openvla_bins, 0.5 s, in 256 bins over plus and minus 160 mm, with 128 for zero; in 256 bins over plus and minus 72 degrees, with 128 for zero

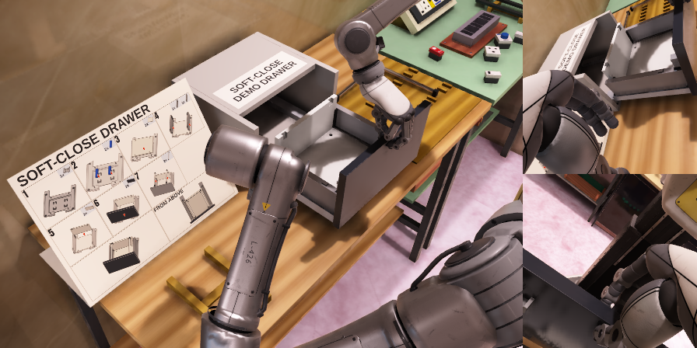R 276 -79 1145, 1 70 71, 72 49 -49, 12, tips 16 37 134, 26 65 135, 7 65 135, -11 46 60. L -6 42 961, 0 70 71, -13 71 -69, 46, tips 13 -20 134, 25 -82 136, 6 -82 135, -11 -82 131. Base. Camera 976, 0 -70 -71

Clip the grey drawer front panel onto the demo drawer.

127 128 129 128 128 128 1 128 128 128 128 128 128 128 128 128 128 128 128 128 128 128 128 128 128 113 128 128 128 128 128 128 128 128 128 128 128 128 128 128 128
